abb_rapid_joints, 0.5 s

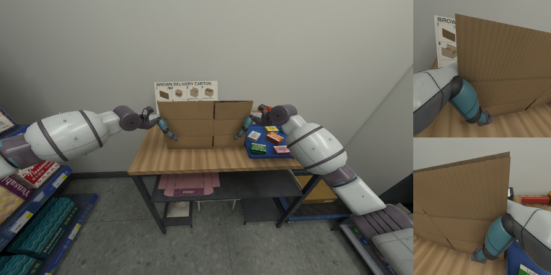R joints 67 40 -27 97 66 -63 40, 831 -190 104, 0 64 -77, 100 1 0, 84, tips 21 5 154, 30 109 155, 6 109 155. L joints 103 53 -82 98 75 -34 62, 836 126 104, 0 -65 -76, -100 0 0, 86, tips 21 -6 153, 30 -110 155, 6 -114 155. Torso joints 429. Base. Camera 225 -5 535, 79 -4 -61, -6 -100 0
T_ROB_R: MoveAbsJ [67.2,40.5,-26.6,96.6,65.6,-62.9,39.9], vmax, fine, tool0;
T_ROB_R: g_MoveTo 83.6;
T_ROB_R: Set_thumb [21.4,4.8,153.8];
T_ROB_R: Set_index [29.9,109.0,154.9];
T_ROB_R: Set_middle [5.7,108.6,154.8];
T_ROB_L: MoveAbsJ [102.8,52.6,-82.4,97.6,74.7,-34.4,61.5], vmax, fine, tool0;
T_ROB_L: g_MoveTo 85.7;
T_ROB_L: Set_thumb [20.8,-6.1,153.1];
T_ROB_L: Set_index [29.9,-110.2,154.7];
T_ROB_L: Set_middle [5.7,-114.2,154.7];
Set_torso [429.2];
Set_base [0.0,0.0,0.0];

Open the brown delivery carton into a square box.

T_ROB_R: MoveAbsJ [67.4,40.2,-27.1,96.8,64.8,-63.1,40.3], vmax, fine, tool0;
T_ROB_R: g_MoveTo 119.0;
T_ROB_R: Set_thumb [22.2,-22.8,148.4];
T_ROB_R: Set_index [29.9,127.7,154.4];
T_ROB_R: Set_middle [5.6,127.8,154.9];
T_ROB_L: MoveAbsJ [102.9,52.1,-82.6,97.8,73.5,-35.0,62.4], vmax, fine, tool0;
T_ROB_L: g_MoveTo 119.0;
T_ROB_L: Set_thumb [21.8,19.0,149.2];
T_ROB_L: Set_index [30.0,-128.1,153.8];
T_ROB_L: Set_middle [5.7,-130.7,154.3];
Set_base [0.0,0.1,0.0];
